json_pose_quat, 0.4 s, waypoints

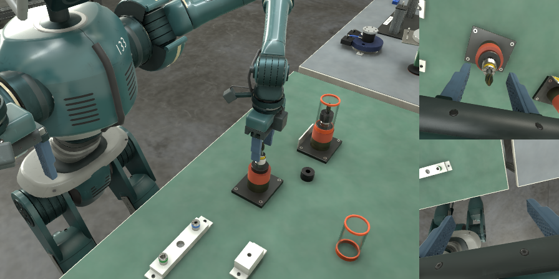R 257 -282 343, 0 0 -100, 0 -100 0, 110. L 377 221 137, -1 0 -100, -11 99 0, 56. Base. Camera 707 -419 767, -46 61 -65, 80 60 0
{"right": {"position": [0.257, -0.282, 0.343], "rotation": [0.001, -1.000, 0.000, 0.000], "gripper": 0.110}, "left": {"position": [0.377, 0.221, 0.137], "rotation": [0.003, 0.054, -0.999, 0.000], "gripper": 0.056}, "base": [0.000, 0.000, 0.000]}

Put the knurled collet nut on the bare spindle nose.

{"left": {"position": [0.386, 0.233, 0.179], "rotation": [0.002, 0.114, -0.994, 0.001]}}
